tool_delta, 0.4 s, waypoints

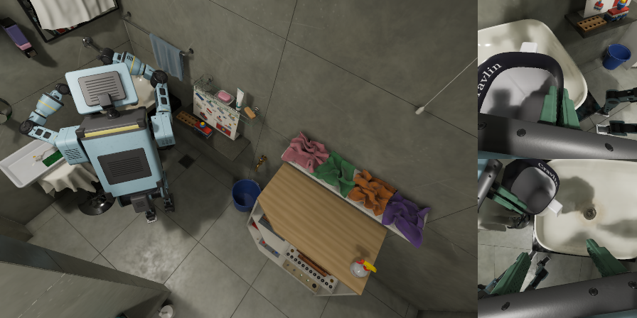R -744 1201 1270, -23 97 8, 32 0 95, 88. L -877 1333 1227, 71 64 31, 29 13 -95, 5. Base. Camera 1549, 7 86 50, 100 -9 0

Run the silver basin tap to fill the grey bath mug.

R498499498500500500500 L502502500500500500495 B517511498
